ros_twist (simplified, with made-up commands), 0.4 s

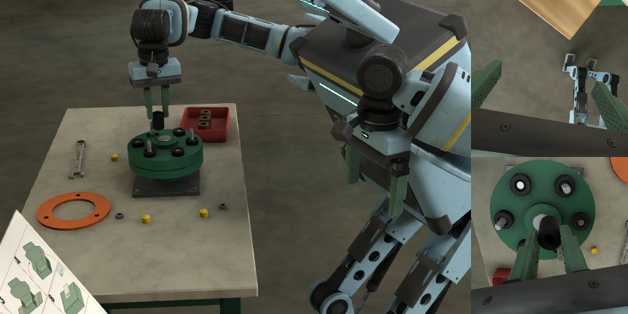R 514 -240 188, 0 0 -100, 99 -14 0, 26. L 362 393 250, 0 0 -100, 0 -100 0, 110. Base. Camera 993 1224 817, -38 -82 -44, -90 43 -2

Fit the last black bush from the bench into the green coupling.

right_twist: {linear: {x: -0.009, y: -0.146, z: 0.004}, angular: {x: 0.00, y: 0.00, z: 0.00}}
right_gripper: {position: 0.022}
left_twist: {linear: {x: 0.000, y: 0.000, z: 0.000}, angular: {x: 0.00, y: 0.00, z: 0.00}}
left_gripper: {position: 0.110}
cmd_vel: {linear: {x: 0.000, y: 0.000}, angular: {z: 0.000}}
